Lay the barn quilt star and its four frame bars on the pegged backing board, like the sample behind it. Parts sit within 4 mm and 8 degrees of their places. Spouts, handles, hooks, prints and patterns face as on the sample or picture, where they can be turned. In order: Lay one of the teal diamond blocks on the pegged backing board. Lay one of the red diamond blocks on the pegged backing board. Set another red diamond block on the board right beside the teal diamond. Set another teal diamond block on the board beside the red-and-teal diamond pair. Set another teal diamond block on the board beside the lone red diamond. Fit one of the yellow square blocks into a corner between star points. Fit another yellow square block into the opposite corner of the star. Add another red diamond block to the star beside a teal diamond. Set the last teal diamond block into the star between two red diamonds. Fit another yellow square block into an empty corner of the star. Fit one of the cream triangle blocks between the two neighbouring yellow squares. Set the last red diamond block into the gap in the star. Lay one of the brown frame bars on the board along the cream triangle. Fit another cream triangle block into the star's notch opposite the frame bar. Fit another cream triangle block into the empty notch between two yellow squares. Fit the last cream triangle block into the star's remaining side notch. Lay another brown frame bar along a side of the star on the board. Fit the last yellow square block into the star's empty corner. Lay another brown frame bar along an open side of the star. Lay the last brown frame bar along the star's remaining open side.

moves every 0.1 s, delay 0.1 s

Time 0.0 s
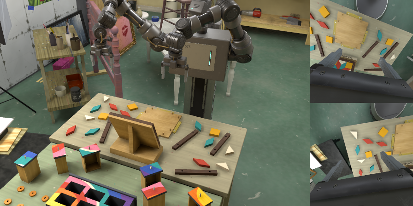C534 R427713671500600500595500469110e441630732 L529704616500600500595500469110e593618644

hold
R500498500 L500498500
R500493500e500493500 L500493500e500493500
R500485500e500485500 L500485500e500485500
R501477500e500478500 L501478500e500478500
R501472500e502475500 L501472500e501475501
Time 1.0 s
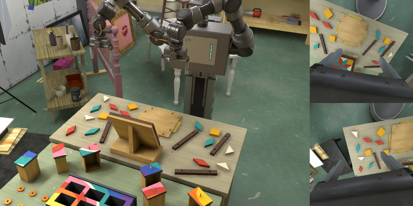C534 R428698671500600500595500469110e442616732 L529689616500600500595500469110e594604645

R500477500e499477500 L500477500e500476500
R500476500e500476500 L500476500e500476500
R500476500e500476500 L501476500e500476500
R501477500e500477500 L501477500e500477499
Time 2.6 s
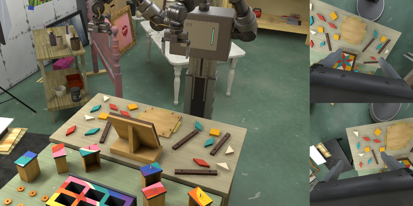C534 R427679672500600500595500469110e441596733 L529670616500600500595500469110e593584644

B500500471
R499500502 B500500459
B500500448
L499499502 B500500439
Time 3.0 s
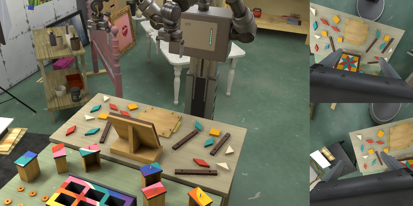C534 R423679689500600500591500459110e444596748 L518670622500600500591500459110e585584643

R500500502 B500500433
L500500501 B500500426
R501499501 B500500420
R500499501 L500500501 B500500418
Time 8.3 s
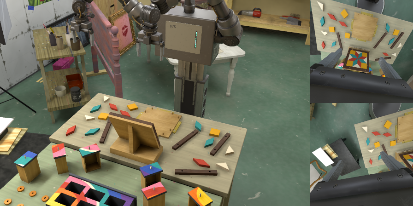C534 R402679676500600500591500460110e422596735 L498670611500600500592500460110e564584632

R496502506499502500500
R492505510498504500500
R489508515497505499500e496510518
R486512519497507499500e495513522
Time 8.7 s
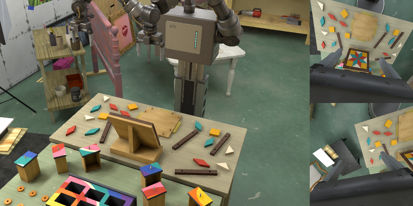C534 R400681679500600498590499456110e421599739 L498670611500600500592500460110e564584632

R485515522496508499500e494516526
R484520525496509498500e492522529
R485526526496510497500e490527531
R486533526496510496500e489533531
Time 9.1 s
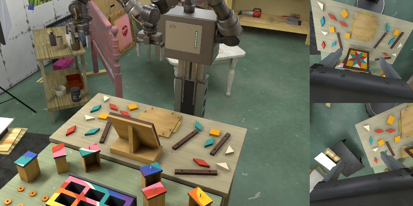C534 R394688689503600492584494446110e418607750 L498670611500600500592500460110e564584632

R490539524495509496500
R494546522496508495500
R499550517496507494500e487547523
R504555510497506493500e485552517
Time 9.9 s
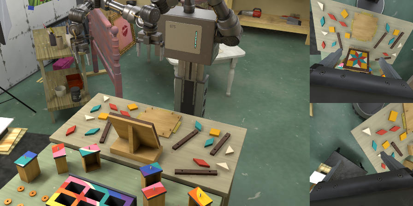C534 R396727696517597482572475436110e408643763 L498670611500600500592500460110e564584632

R527552476500494496500e484548479
R527546473501492497500e484543471
R527540470502490499500
R525535470502489501500
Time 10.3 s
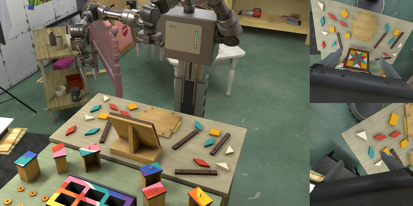C534 R406746686523596485577472443110e402660753 L498670611500600500592500460110e565584632

R523529471502488503500e489522460 Le500499500
R519523472502488504500e490513459
R515517472502487506500e491506456
R511514474503487508500e492502453
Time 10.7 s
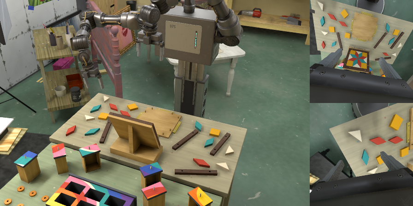C534 R413755675521597491587477455110e398667738 L498670611500600500592500460110e564584632

R505509479503488508500e495498460
R501505481502489509500e497495465
R498502485502490509500e498493469
R496500488502492508500e499491474
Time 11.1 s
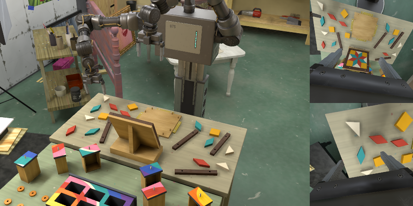C534 R414758667510599497594489468110e396665724 L498670611500600500592500460110e564584632

R495499490502493507500e499490476
R495497491501495507500e500490480
R495497493501496506500e500491485
R497498496
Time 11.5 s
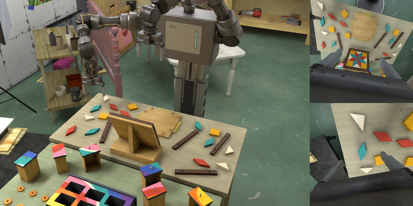C534 R412757664502600500597498475110e396661716 L498670611500600500592500460110e564584632

R498500498500499502500
hold
hold
hold
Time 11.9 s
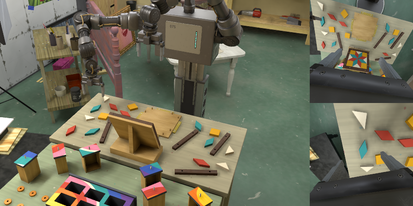C534 R411757663500600500597500476110e396661715 L498670611500600500592500460110e564584632

hold
L503502497500498500500
R501500501500500500460 L507506494500495500460
R501501501500500500460 L516516485500488500460
R501503500500500500460 L525526476500482500460
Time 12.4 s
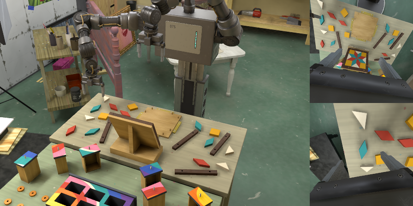C534 R411757664500600500597500476108e396661716 L500672609500600500594500466098e566585630

R501504499501499500460 L533537468500477500460
R501505499501499500460 L536544464500474500464
R501505499500500500469 L538549462500472500500e521524450
R501506500 L537550463500472500500e525534441
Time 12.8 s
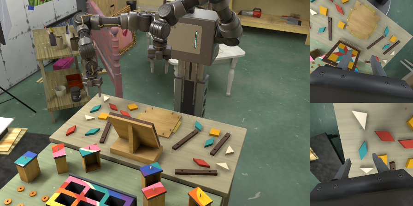C534 R412759663500600500597500477050e396662715 L513688595500600500600500498047e572590615

R500506500500500500500 L538552464500472500500e529543438
R501506500 L537553464500473500500e529548444
R501506500 L537554463500473500500e529552450
R501506500 L537555463499472500500e530554455
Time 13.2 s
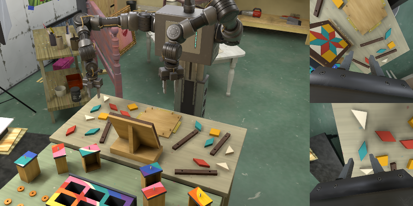C534 R412762663500600500597500477048e396663714 L527708581500600501594500535047e582608592

R501506500 L537555464499472500500e530554461
R501506501 L538557464499472500500e530555467
R501507501 L538558464500472500500e530557472
R501507500 L537559464500473500500e530559477
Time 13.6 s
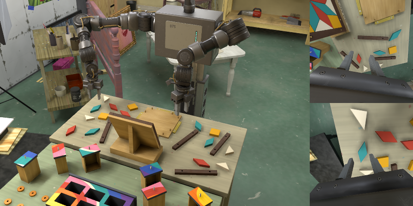C534 R412764664500600500597500477048e396664713 L541730567500600500575500567047e594630578

R501507500 L537558464500473500500
R500507500 L537560463500472500500
R500507500 L536559464499473500500
R501507500 L535559465499474500500
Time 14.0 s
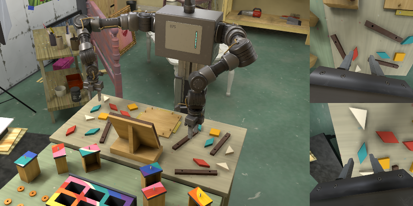C534 R412767663500600500597500477048e396665712 L554753552500600501546499589047e602650573

R501510500 L529553471499478500500e511548497
R501512500 L522545477499483500500e507543500
R500515501 L512533487499490500500
R500515501 L505523494
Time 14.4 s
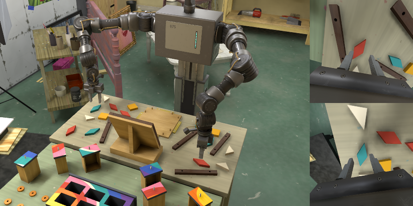C534 R412771663500600500597500477048e396667711 L564771543500600501523499597047e605666572

R500513501 L499514499
R500509500 L499509501
R500504500 L499504500
R500501500
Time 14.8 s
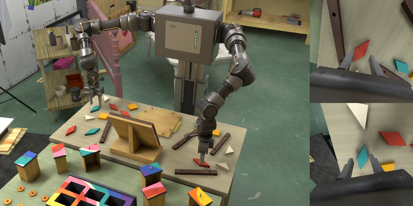C534 R412775664500600500597500477048e397669710 L563775543500600500523500597047e604669572

R500500500
hold
hold
hold
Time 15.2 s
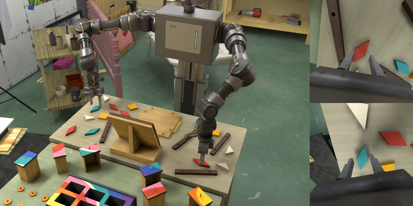C534 R412775664500600500597500477048e397669710 L563776543500600500523500597047e604669572

R500504499
R500509498500499500500
R499512498
R499512499
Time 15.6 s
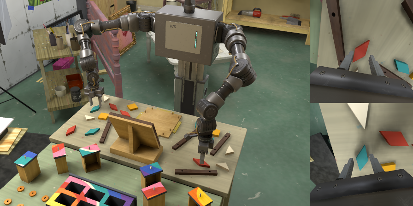C534 R412778663500600500598500478048e397671709 L563775543500600500523500597047e604669572

R499509500
R500506500500500500485
hold
hold
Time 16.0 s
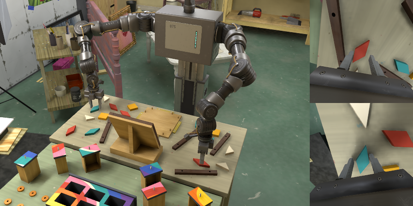C534 R412781663500600500598500478037e397672708 L563775543500600500523500597047e604669572

hold
R500498500
R500490500
R502480500
R510473497500496500500
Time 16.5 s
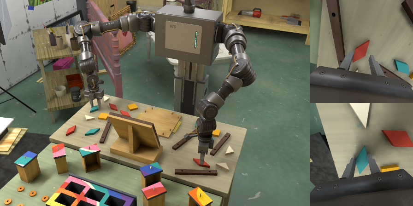C534 R412779663500600500598500478036e397671709 L563776543500600500523500597047e604669572

R522472495500490500500
R542479489500480500500e503491477
R560488484500472499500e509496457
R574495481501466499500
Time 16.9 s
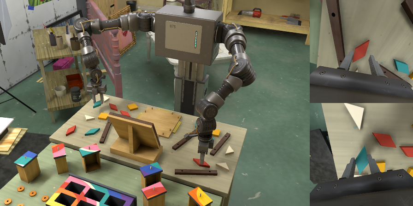C534 R422769660500600500600500495036e398667702 L563775543500600500523500597047e604669572

R578498480501464500500
R580499479500464500500
R580500480500464500500e539509423
R579500480500464499500e549508424
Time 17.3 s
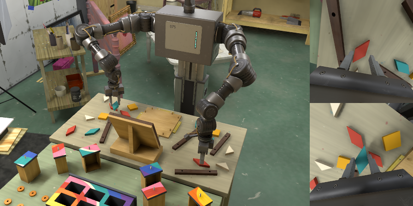C534 R452769651500600500591500541036e408671674 L563776543500600500523500597047e604669572

R579500480500464499500e557507427
R579500480500464499500e564508433
R577500480500465500500e567508440
R564502483500470500500e559507455
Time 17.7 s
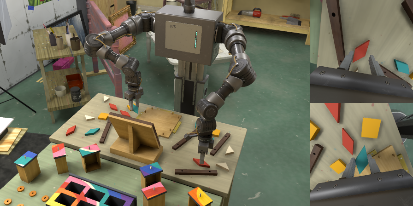C534 R481769642500600501562499578036e430673647 L563775543500600500523500597047e604669572

R548504488500478500500e546507470
R527507494499487499500e527505485
R512508498e511507495
R501507499
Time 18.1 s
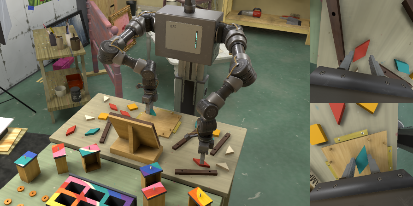C534 R498771638500600500539500592036e443676638 L564776543500600500523500597047e604669572

R499505500500500500500
R499503500
hold
hold
